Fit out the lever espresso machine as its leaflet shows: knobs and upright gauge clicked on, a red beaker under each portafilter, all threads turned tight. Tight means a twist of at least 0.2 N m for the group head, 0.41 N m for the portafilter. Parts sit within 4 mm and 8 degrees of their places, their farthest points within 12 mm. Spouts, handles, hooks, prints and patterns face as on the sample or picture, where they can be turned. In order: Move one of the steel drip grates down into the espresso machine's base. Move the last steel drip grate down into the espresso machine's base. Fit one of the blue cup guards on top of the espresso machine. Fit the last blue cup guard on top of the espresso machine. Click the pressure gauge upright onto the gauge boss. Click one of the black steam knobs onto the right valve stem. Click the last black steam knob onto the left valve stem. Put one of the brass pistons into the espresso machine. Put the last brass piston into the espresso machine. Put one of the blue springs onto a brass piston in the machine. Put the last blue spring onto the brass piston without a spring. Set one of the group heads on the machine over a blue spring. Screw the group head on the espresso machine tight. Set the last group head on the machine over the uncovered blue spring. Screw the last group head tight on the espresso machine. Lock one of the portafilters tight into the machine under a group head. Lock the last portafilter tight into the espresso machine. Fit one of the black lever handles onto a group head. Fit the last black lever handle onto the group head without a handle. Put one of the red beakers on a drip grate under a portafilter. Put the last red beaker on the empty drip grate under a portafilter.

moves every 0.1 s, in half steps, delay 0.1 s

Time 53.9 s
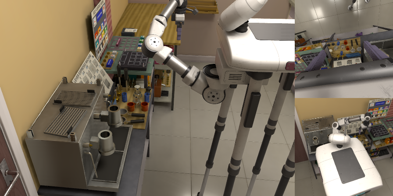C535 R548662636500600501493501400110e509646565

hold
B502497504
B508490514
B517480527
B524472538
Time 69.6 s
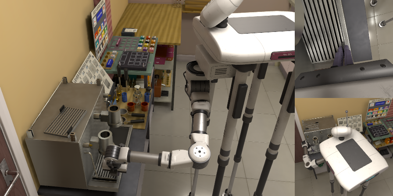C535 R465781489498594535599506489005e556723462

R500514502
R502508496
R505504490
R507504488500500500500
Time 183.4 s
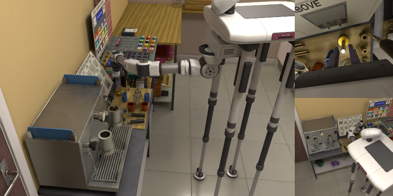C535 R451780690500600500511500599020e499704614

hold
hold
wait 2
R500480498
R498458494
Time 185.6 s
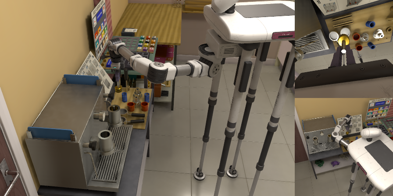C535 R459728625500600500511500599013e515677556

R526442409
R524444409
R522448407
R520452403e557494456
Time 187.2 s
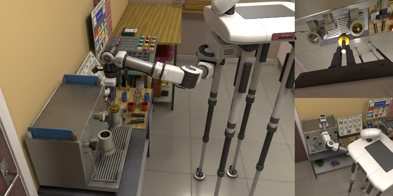C535 R461703538500600501511499599013e548668530

R475506396
R472510398500500500500
R474514408
R477516424
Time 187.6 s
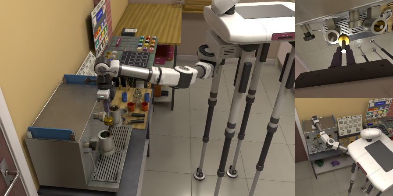C535 R455705516500600501511499599013e542670533

R485520451
R492522475
R497514492
R498504500
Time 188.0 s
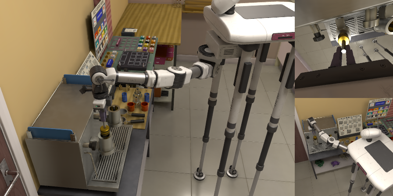C535 R452709507500600501511499599013e535672537

hold
hold
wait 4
R500512500
R498524500498500500500
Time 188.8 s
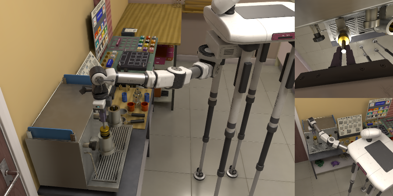C535 R452709507500600501511499599013e535673537

R498530500
R500528500
R500532500
R500536500
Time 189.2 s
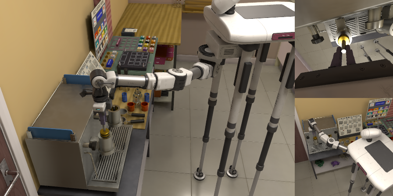C535 R452714507500600499511501599013e536675536

R498530500
hold
hold
hold
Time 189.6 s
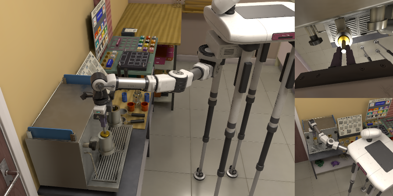C535 R452717507500600499511501599013e537676535

R500532500
R500554500
R498568500
R498570500
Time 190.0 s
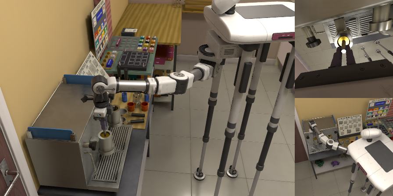C535 R452722507499600499511501599013e538678533

R500568500
R500558500
R500540500
R500526500
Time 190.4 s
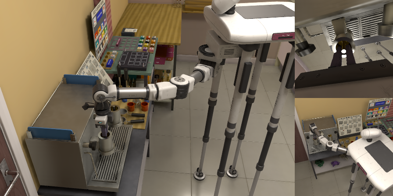C535 R452731507499600499511501599013e539683531

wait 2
R500514502
R500504502500500500513
R500500502
hold
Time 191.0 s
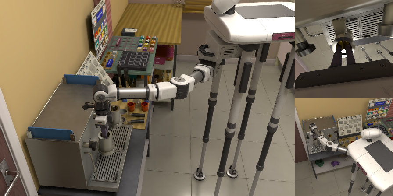C535 R452731507499600499511501599013e539683531

hold
R500498500
R500482500
R502464502
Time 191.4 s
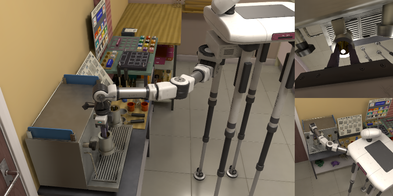C535 R452731507499600499511501599026e539683531

R505460516
R512464535500500500524
R518472563
R523480586
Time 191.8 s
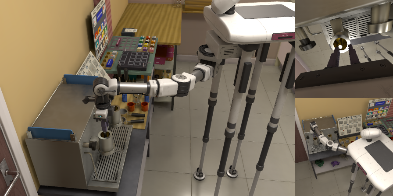C535 R453724511499600499511501599026e541679531

R528490598
R527494604
R527502606
R525506608
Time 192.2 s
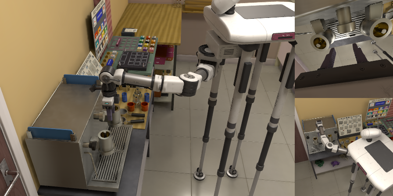C535 R459721531499600499511501599050e549676527

R523510606
R521512606
R519518607
R517520607
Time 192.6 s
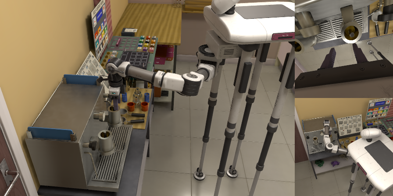C535 R465723553499600499511501599050e551675526

R511526605e469512512
R507532603
R501538602
R496540600
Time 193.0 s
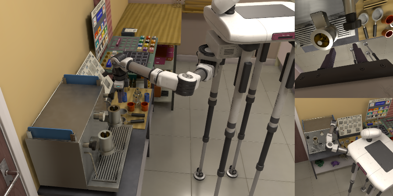C535 R468728576499600500511501599050e545677529

R492544600
R492548598
R492548598
R490546598
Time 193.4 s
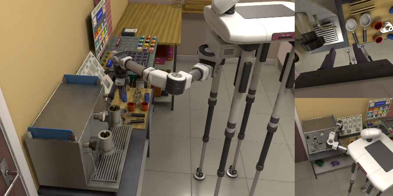C535 R467738597500600500511500599050e534680536

R490546598
R492546598
R494546598
R494544598
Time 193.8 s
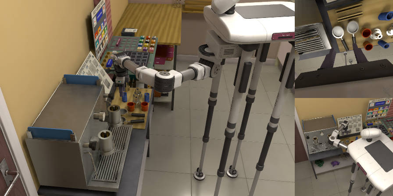C535 R465748618500600500511500599050e521684547

R494546598e448534567
R496546600e451532571
R496546598e455526575
R494544598e459524580
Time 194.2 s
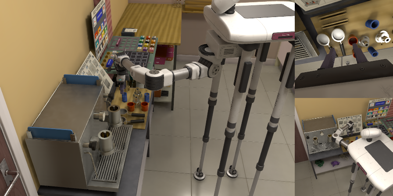C535 R464757639500600500511500599050e510690561

R496546598e463528582
R498550596e467532582
R497546586
R497544572
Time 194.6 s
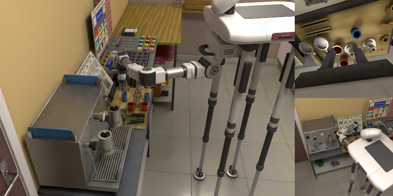C535 R464767660500600500511500599050e502695579

R497536548
R498532524
R499518508
hold
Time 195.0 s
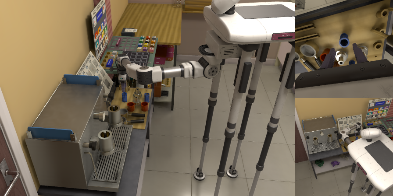C535 R463776671500600500511500599050e500700589

hold
hold
R498516500
R498530500
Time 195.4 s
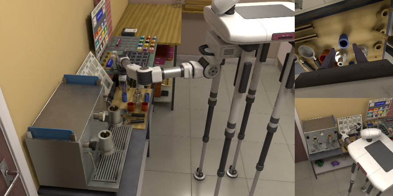C535 R464776671500600500511500599050e500701589

R500540500
R500538498498502500500
R500534500
R498526500500500500500
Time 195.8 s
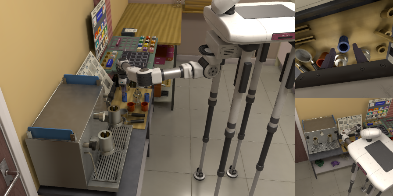C535 R463784671500600500512500599050e500704590

R500516500
R500506498
hold
R500500500500500500460
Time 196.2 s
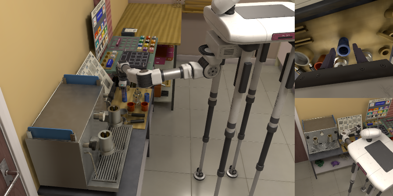C535 R463787671500600500512500599050e500706591

R500500500500500500460
R500500500500500500460
R500500500500500500460
R500500500500500500464
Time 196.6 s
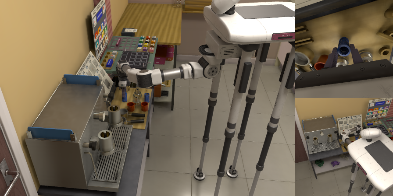C535 R463787671500600500512500599035e500706591

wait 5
R500482498
R500464494
R502452474
R503446452
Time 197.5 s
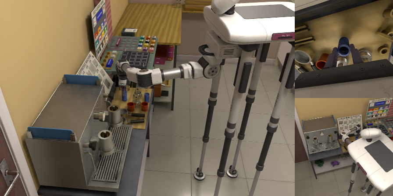C535 R463784670500600500512500599035e500704590

R504440434
R507434422
R507434416
R505434414
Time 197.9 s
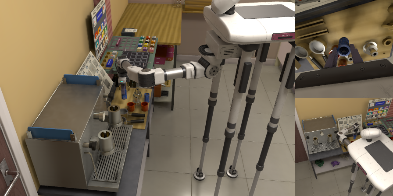C535 R464772657500600500512500599035e503697577

R506436412
R505436414e541474426
R507438414e542474433
R505438414
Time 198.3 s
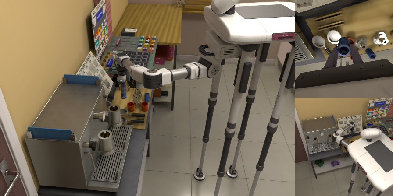C535 R465758639500600500512500599035e511689561

R503436414
R503436414
R506436412
R503436414
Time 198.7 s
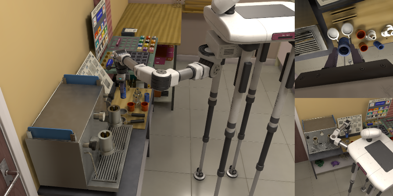C535 R466744620500600500512500599035e520682548

R503434416
R501434416
R499434416
R499434414
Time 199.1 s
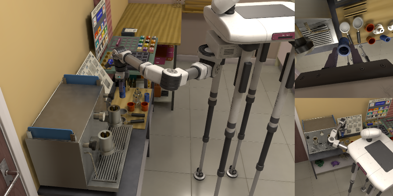C535 R466730602500600500512500599035e531676539

R497436416
R495436416502500500500
R492440413
R486444411
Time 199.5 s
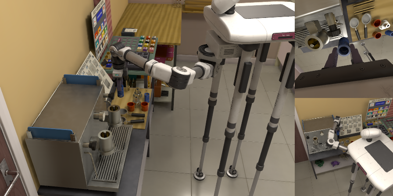C535 R465717584500600500512500599035e540671534

R480458413
R477476418
R476498432
R479514451
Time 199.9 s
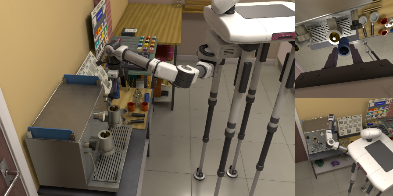C535 R461708566500600501512499599035e544669532

R486524473
R493528490
R498518498
hold
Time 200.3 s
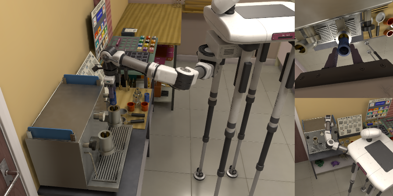C535 R458712559500600500512500599035e543671532

hold
R500518500
R500538500
R500552500498500498500
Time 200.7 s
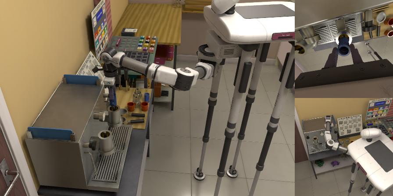C535 R458714558499600500512500599035e543672531

R500554500e501532492
R500554500500500500500
R500552500
R500540500
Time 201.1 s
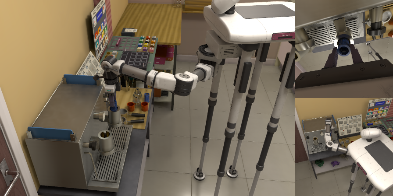C535 R458725558500600500512500599035e543678530

R500526500500500500513
R500514500
hold
hold
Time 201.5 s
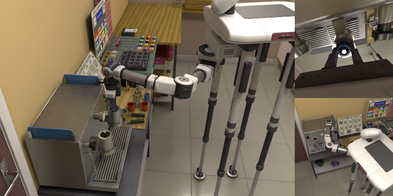C535 R458732558500600500512500599035e543681529

hold
hold
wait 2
R500482502
R502466504
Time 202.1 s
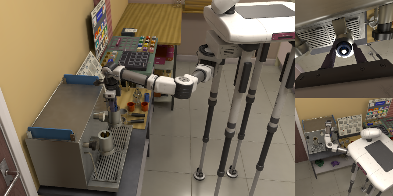C535 R458732558500600500512500599048e543681529

R507460516
R514468535500500500503
R524482562
R533496582
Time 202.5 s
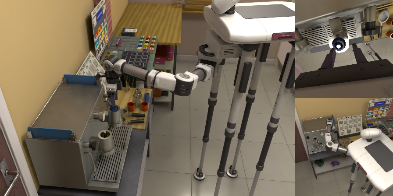C535 R460724564500600500512500599048e543678530

R538508595
R538518599
R538526599
R538530597500500500500
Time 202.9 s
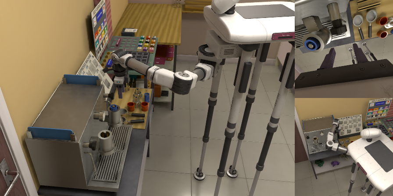C535 R468727584500600500512500599051e542676531

R538534597
R538538597
R536542594
R536544592e458520527
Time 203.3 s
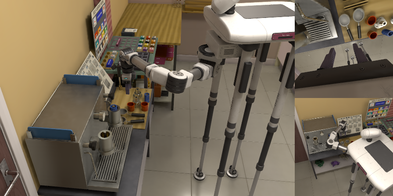C535 R477734604500600499512501599051e536677534

R536548592
R534550590
R534552590
R534552590
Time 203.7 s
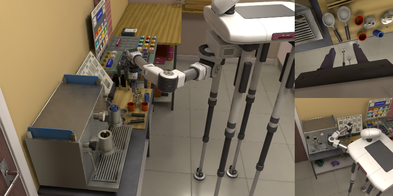C535 R485745624500600500512500599051e527681542

R534552590
R532552588
R534552590502500502500
R534552590
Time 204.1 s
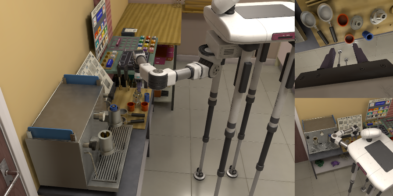C535 R492756643500600500512500599051e516685554

R534554588e455536573
R533556586e457540579
R531554578500500500500
R526550564
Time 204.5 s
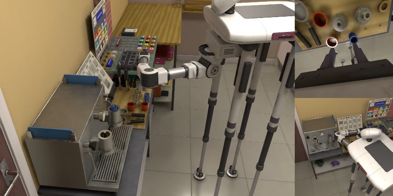C535 R500767661500600500512500599051e506692570

R516546539
R505534518
R502518504
R500506500
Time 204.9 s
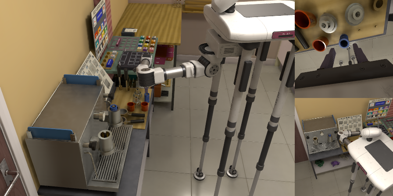C535 R503776669500600500512500599051e502698580

hold
hold
R500514500
R500530500
R502540500
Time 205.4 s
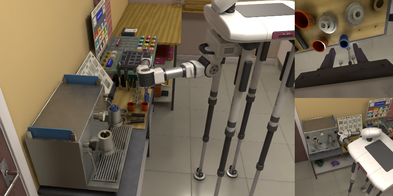C535 R503777669500600500512500599051e502699580

R500540500
R500534500
R500526500
R502514502
